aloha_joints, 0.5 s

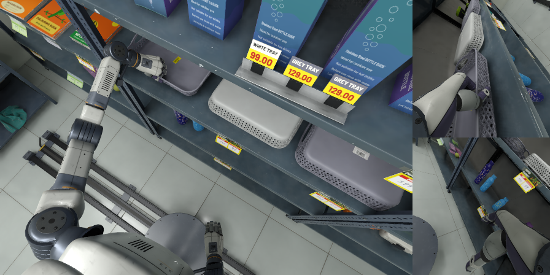R joints -48 27 -23 126 -9 -31 7, 196 -127 682, 10 1 -99, 84 54 9, 96, tips 15 -12 123, 21 106 124, 4 106 125, -13 107 122, -28 104 102. L joints 55 36 -19 51 76 -80 -91, 698 391 928, 36 4 -93, -24 97 -5, 0, tips 41 -60 114, 20 -38 119, 5 -42 121, -12 -47 119, -27 -52 109. Torso joints 700. Base. Camera 276 -83 1767, 29 17 -94, 47 -88 -2
[0.954, 0.634, -0.331, 0.891, 1.325, -1.405, -1.594, 0.00, 0.041, -0.060, 0.114, 0.020, -0.038, 0.119, 0.005, -0.042, 0.121, -0.012, -0.047, 0.119, -0.027, -0.052, 0.109, -0.846, 0.465, -0.406, 2.201, -0.160, -0.534, 0.118, 1.00, 0.015, -0.012, 0.123, 0.021, 0.106, 0.124, 0.004, 0.106, 0.125, -0.013, 0.107, 0.122, -0.028, 0.104, 0.102, 0.700, 0.000, 0.000, 0.000]

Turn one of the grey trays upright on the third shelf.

[0.942, 0.636, -0.326, 0.883, 1.332, -1.402, -1.618, 0.00, 0.024, -0.068, 0.112, 0.020, -0.038, 0.119, 0.005, -0.042, 0.121, -0.012, -0.048, 0.120, -0.027, -0.052, 0.109, -0.846, 0.465, -0.406, 2.201, -0.161, -0.532, 0.118, 1.00, 0.015, -0.012, 0.123, 0.021, 0.106, 0.124, 0.004, 0.106, 0.125, -0.013, 0.107, 0.122, -0.028, 0.104, 0.102, 0.700, 0.000, 0.000, 0.000]
